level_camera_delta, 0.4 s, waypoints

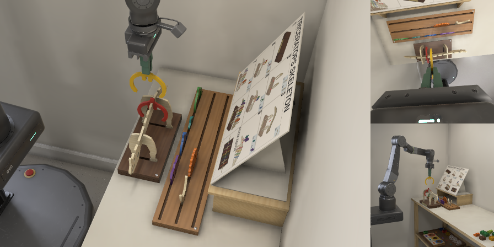R -95 760 833, -1 100 0, -28 0 -96, 5. Camera 1072, 0 76 65, 100 0 0

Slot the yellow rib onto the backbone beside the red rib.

R498574500500499500495
